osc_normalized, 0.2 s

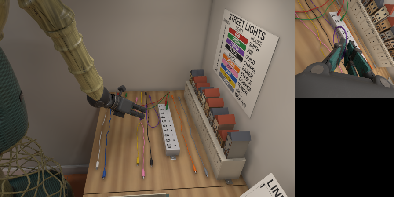R 703 -203 131, 78 14 -61, 41 -85 32, 9. Base. Camera 483 -939 718, 27 79 -55, 95 -32 1

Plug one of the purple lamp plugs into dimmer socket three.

[0.157, 0.240, 0.014, 0.166, -0.273, -0.233, 1.00, 0.000, 0.000, 0.000]
